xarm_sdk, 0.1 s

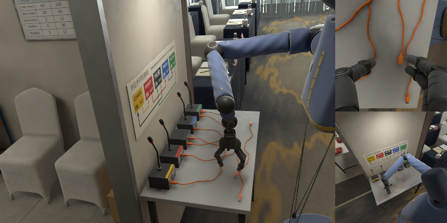R 550 132 61, 0 0 -100, -98 18 0, 72, tips 0 -48 176, 15 46 178, -15 47 178. Base. Camera 531 1491 1085, 21 -87 -45, -98 -18 -10
arm.set_servo_cartesian([550.3, 131.7, 60.8, 179.8, 0.1, -100.3])
arm.set_gripper_position(403)
arm.move_thumb(0.0, -48.2, 176.4)
arm.move_index(15.2, 46.2, 177.7)
arm.move_middle(-15.2, 46.8, 178.0)
base.move(0.0, 0.0, 0.0)

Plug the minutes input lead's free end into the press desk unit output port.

arm.set_servo_cartesian([549.7, 130.3, 48.9, 179.8, 0.1, -101.0])
arm.set_gripper_position(400)
arm.move_thumb(0.0, -47.4, 175.6)
arm.move_index(15.2, 45.8, 177.8)
arm.move_middle(-15.2, 46.6, 178.0)
